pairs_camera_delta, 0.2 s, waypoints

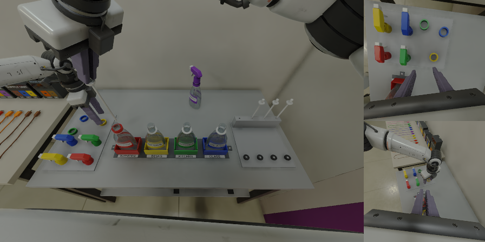R -228 -110 321, -52 31 80, 43 -71 56, 9. L -378 -20 611, 0 62 78, -26 -76 60, 56. Base. Head 3 52. Camera 1323, 0 -62 -79

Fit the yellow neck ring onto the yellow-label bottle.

R: position x=-10 y=+1 z=-2 rotation rx=+0.0 ry=-0.3 rz=-0.4 grip=-2 | L: position x=-25 y=+2 z=+38 rotation rx=+0.5 ry=-0.2 rz=+0.1 | base forward=+0 left=+0 turn_left=+0.0 | head pan=-0.1 tilt=+0.0
